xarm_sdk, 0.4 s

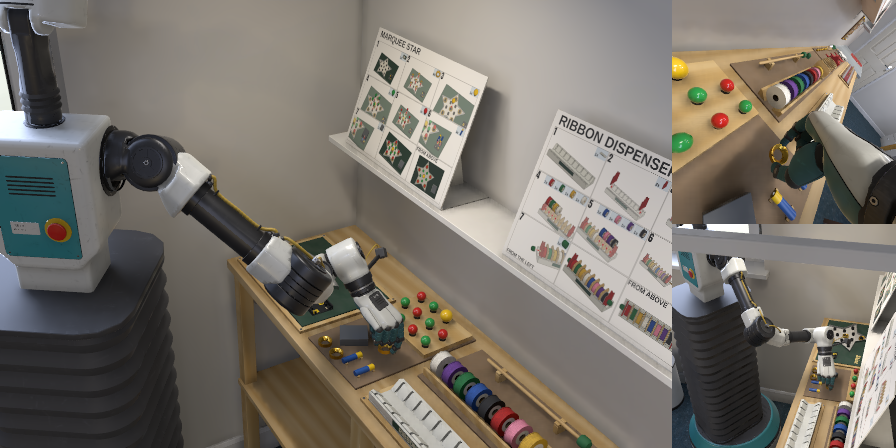R 179 -615 50, 0 -1 -100, -60 -80 1, 16, tips 15 26 124, 16 69 125, 6 45 63, -10 42 57, -22 42 52. Base. Camera -1243 -598 1160, 87 6 -49, 8 -100 1
arm.set_servo_cartesian([179.1, -615.2, 50.5, 179.5, -0.2, -36.9])
arm.set_gripper_position(146)
arm.move_thumb(15.0, 25.5, 124.1)
arm.move_index(15.7, 69.2, 125.4)
arm.move_middle(6.0, 44.8, 62.7)
arm.move_ring(-10.3, 41.7, 56.7)
arm.move_little(-21.9, 41.8, 51.6)
base.move(0.0, 0.0, 0.0)

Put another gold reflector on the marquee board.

arm.set_servo_cartesian([256.1, -545.0, 66.3, 179.7, -0.3, -29.3])
arm.set_gripper_position(11)
arm.move_thumb(15.2, 33.1, 122.5)
arm.move_index(16.2, 62.2, 124.0)
arm.move_middle(6.0, 44.9, 62.5)
arm.move_ring(-10.6, 41.9, 56.6)
arm.move_little(-21.8, 41.7, 50.7)
